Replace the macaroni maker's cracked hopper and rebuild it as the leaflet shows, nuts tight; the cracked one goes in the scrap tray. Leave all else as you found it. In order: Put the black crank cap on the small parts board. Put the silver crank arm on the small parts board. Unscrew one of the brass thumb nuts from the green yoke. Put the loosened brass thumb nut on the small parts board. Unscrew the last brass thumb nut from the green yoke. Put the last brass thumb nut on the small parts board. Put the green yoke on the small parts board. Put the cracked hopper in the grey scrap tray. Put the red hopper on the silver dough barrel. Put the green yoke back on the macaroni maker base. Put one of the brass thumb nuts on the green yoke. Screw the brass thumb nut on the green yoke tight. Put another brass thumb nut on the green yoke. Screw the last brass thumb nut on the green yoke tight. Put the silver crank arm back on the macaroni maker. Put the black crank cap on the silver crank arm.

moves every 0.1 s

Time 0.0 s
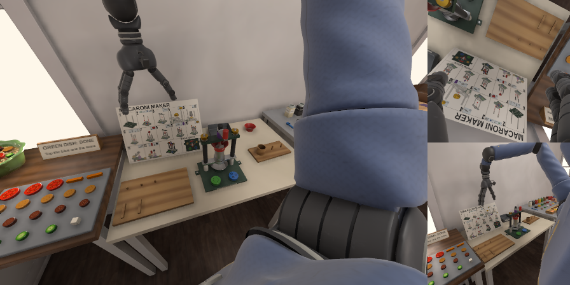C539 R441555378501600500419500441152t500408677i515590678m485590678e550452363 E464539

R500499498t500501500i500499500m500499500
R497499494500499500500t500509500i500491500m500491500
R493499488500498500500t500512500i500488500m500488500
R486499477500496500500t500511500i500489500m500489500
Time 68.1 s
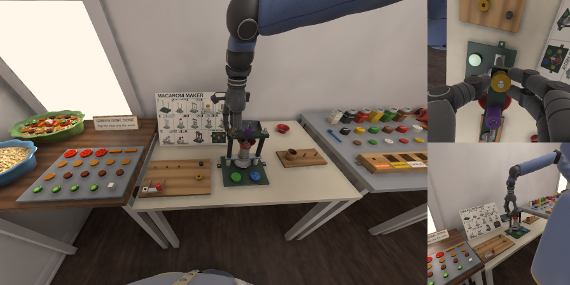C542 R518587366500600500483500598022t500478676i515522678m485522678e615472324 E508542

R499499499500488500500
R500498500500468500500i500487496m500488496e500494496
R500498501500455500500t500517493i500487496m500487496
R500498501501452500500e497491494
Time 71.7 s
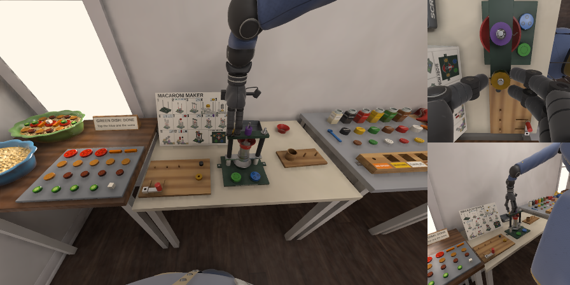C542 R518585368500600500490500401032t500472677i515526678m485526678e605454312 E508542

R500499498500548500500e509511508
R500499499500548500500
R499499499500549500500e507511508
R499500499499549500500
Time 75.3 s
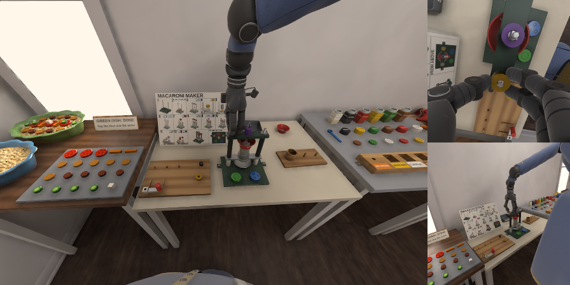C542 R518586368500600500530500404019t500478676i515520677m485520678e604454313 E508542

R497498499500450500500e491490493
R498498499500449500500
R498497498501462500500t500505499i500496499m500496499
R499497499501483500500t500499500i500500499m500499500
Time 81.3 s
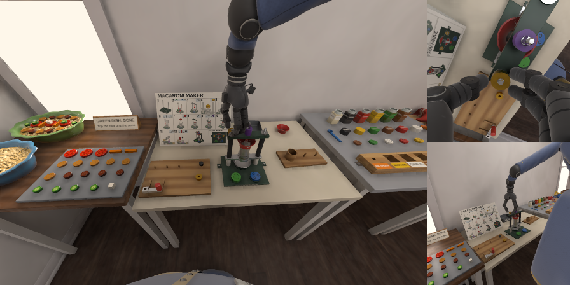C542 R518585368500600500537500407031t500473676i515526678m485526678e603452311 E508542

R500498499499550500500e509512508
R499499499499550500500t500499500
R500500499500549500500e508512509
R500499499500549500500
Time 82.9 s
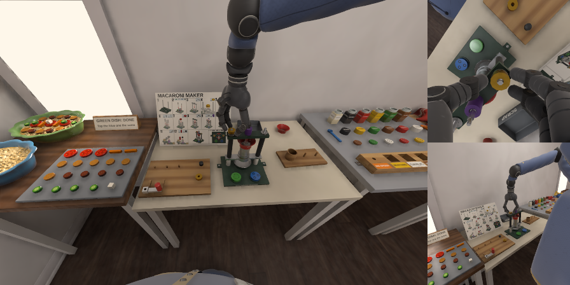C542 R519585367500600500441500581031t500472676i515526678m485526678e615469322 E508542

R497502499500548501500e505511507
R498502499500540501500t500504500i500496500m500496500
R499500499500521500500t500504500i500496500m500496500
R499499499500497500500t500499500i500496500m500501500
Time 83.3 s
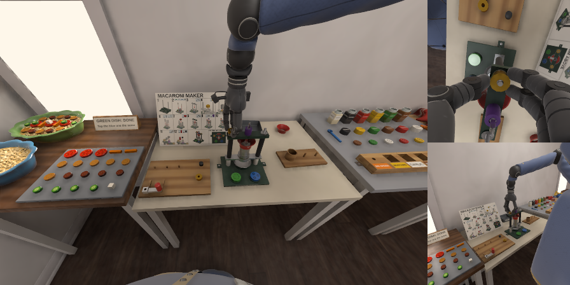C542 R518586366500600500482500598023t500476676i515522678m485522678e616473324 E508542

R499498499500472500500t500502499i500499499m500498499e499496497
R499499499500457499500t500507497i500496498m500495498
R500499499500452499500t500512496i500493497m500491497e497492495
R500498500500451500500m500493498
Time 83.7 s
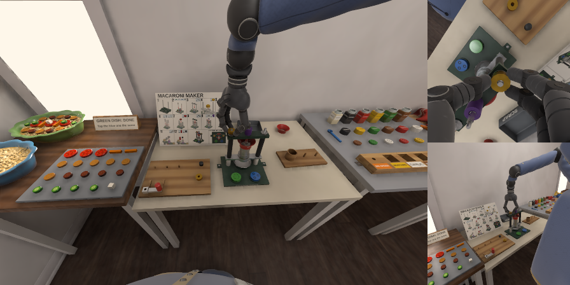C542 R519586366500600500428500570020t500478675i515521677m485520677e615470322 E508542

R499498500500451500500i500492498m500494498e498492494
R499498500501451500500m500493498
R498498500501452500500e495491494
R499498500500452499500m500494498
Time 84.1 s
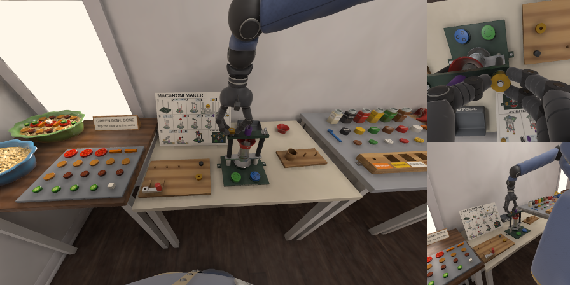C542 R519586367500600500400500505020t500478676i515520677m485520677e613466319 E508542

R498498500500451499500e494491496
R498498500501451500500
R498498500501452500500e496491494
R498498500500452500500
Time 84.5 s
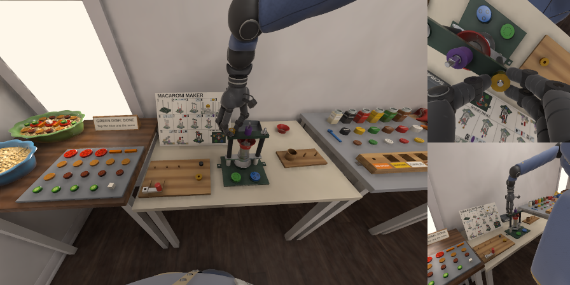C542 R519586367500600500421500438020t500478676i515520677m485520677e610462317 E508542

R498498500500451499500e493490494
R498498500501451500500
R498498500501452500500e493490494
R498498500500452500500
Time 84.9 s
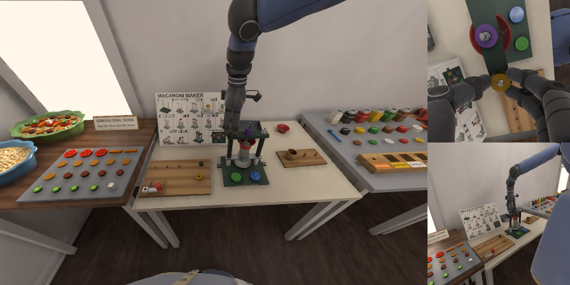C542 R518586368500600500482500402020t500478676i515520677m485520677e607457314 E508542

R497498499500451499500e491490494
R497498499501450500500
R497498499501449500500e492490492
R498498498500449500500
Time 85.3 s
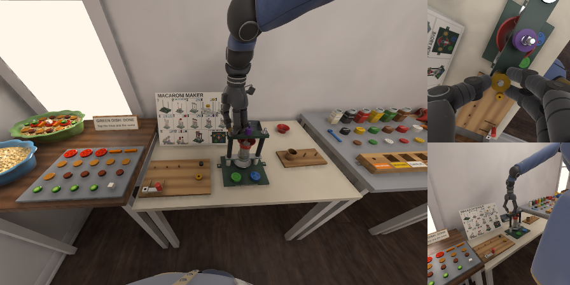C542 R518586368500600500553500415020t500478676i515521677m485520677e603452311 E508542

R498498498500453500500t500507498i500494498m500495499e492490493
R498497499501470500500t500502499i500498499m500498499
R499496499501492500500t500499500i500501500m500501500
R499495499500519500500t500498500i500502500m500502500
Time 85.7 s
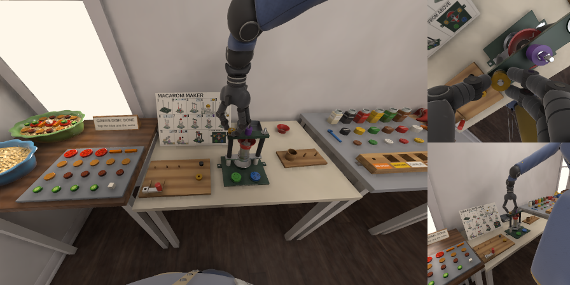C542 R518585368500600500577500436022t500477676i515522678m485522678e601449309 E508542

R500495500500540500500t500497500i500503500m500503500e509509506
R500497500500549500500t500497500e510511508
R499498499500551500500
R500499499499551500500t500499500e510513509
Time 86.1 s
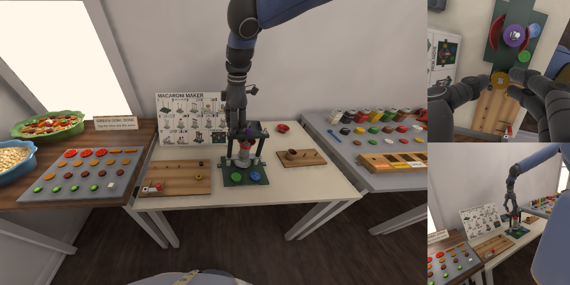C542 R518584368500600500515500401028t500474676i515525678m485524678e605453312 E508542

R500499499500550500500i500501500m500501500
R500499499500549500500t500499500i500502500m500502500e509511508
R499499499500548500500
R500499499500548500500t500498500m500502500e508511507
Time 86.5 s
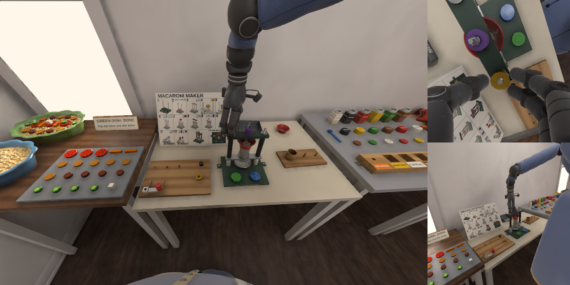C542 R519585368500600500446500416030t500473676i515526678m485526678e608458315 E508542

R500499499500548500500
R500499498500549500500e508511506
R499499498499549501500
R499499498499548500500e507511507
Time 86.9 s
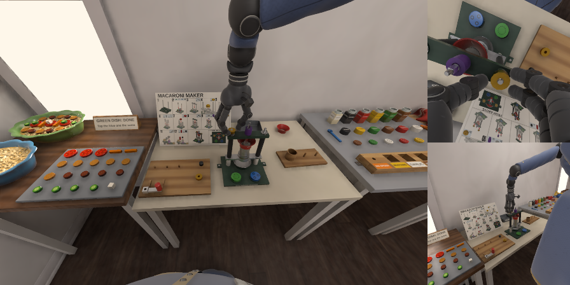C542 R519584367500600500404500473032t500472676i515526678m485526678e612462317 E508542

R499499498500548500500
R498499498500548500500e505510506
R498499498500548500500
R498499498500549500500e505510507
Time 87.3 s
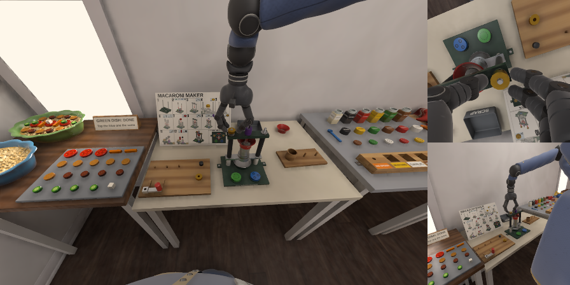C542 R519584367500600500409500542032t500472676i515526678m485526678e613466320 E508542

R498501498500549500500
R498502498500548500500t500503500i500497500m500497500e505511507
R498502499500548500500i500496500m500496500
R498501499500548501500t500503500e505512507
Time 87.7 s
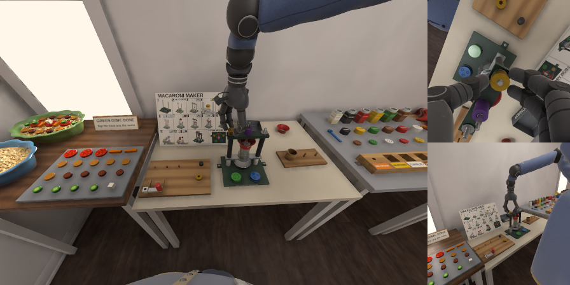C542 R518585366500600500460500592027t500474676i515524678m485524678e615470323 E508542

R498501499500536501500t500503500i500496500m500496500
R499500499500517500500t500503500i500496500m500496500
R499499499500492500500t500503500i500496500m500496500
R499499499500468500500t500499500i500501500m500501500e499495496
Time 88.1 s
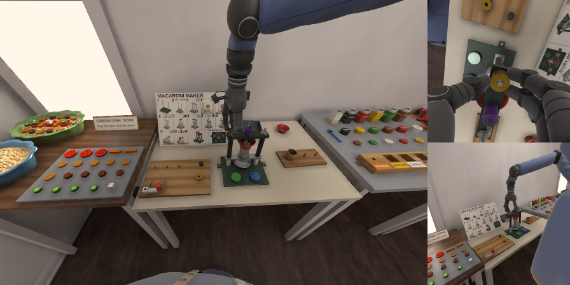C542 R518586366500600500470500595022t500476676i515521678m485521678e616473324 E508542

R500499499500455499500t500503499i500498499m500498499
R500498499500451499500t500507497i500495498m500496498e497492495
R499498500500451500500t500511496i500491497m500492497
R499499500500451500500e497492494
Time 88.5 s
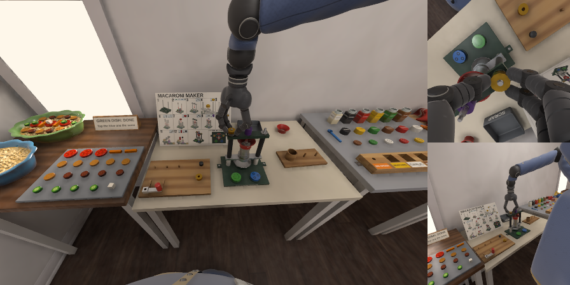C542 R519586367500600500415500552021t500477675i515520677m485521677e615469321 E508542

R499498500501452500500m500492498
R498498500501452500500e496491494
R499498500500451499500t500509497
R498498500500451499500e494491496
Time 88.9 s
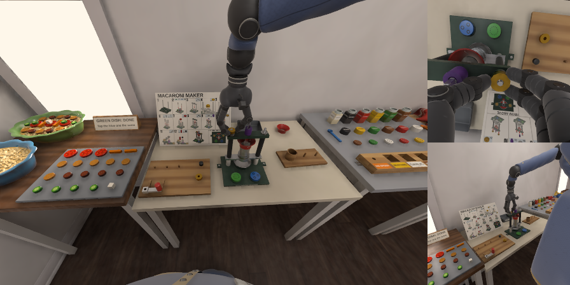C542 R519586367500600500401500483020t500477675i515520677m485520677e612464319 E508542

R498498500501452500500
R499498500501452500500e496491494
R499498500500451500500
R498498500500451499500e493490494
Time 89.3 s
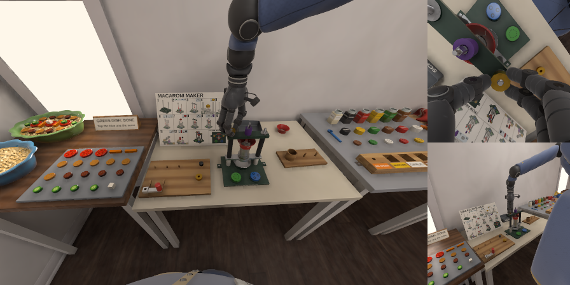C542 R519586368500600500437499422020t500478675i515520677m485520678e610460317 E508542

R498498499501451499500
R498498499501452500500e493490494
R498498499500452500500
R498498499500451500500e492490494
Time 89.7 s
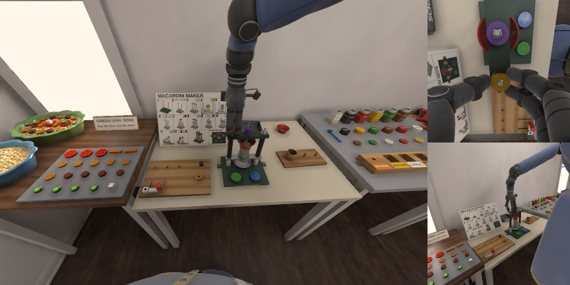C542 R518586368500600499504499400020t500478675i515520677m485520678e606456314 E508542

R498498499501450500500
R498498499501449500500
R498498499501449499500e490490493
R498498499501455499500t500506498i500495498m500495498
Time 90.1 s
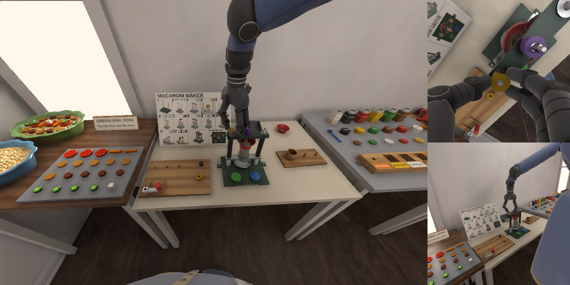C542 R518586367500600500570500429020t500478675i515520677m485520678e602451311 E508542

R498497499500474500500t500501500i500499500m500499500
R499496499t500499500i500501500m500501500
Rt500497500i500502500m500502500
Rt500497500i500503500m500503500
